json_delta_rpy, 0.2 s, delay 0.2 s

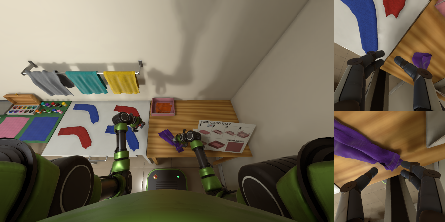R 371 -107 96, 0 0 -100, -31 -95 0, 50, tips 0 -34 146, 12 33 146, -12 33 147. L 465 226 190, 1 1 -100, 48 -88 -1, 21, tips 0 20 145, 12 -18 146, -12 -18 146. Base. Head 0 57. Camera 102 0 1020, 54 0 -84, 0 -100 0

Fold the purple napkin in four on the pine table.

{"right": {"position": {"x": 1.6, "y": 0.3, "z": 0.5}, "rotation": {"roll": 0.0, "pitch": 0.0, "yaw": 4.5}, "grip": 0.38}, "left": {"position": {"x": 8.7, "y": -32.2, "z": -15.0}, "rotation": {"roll": -0.1, "pitch": 0.4, "yaw": 0.9}, "grip": 0.24, "thumb": {"thumb_x": 0.0, "thumb_y": 2.6, "thumb_z": 0.1}, "index": {"index_x": 0.0, "index_y": -2.1, "index_z": 0.0}, "middle": {"middle_x": 0.0, "middle_y": -2.0, "middle_z": 0.0}}}
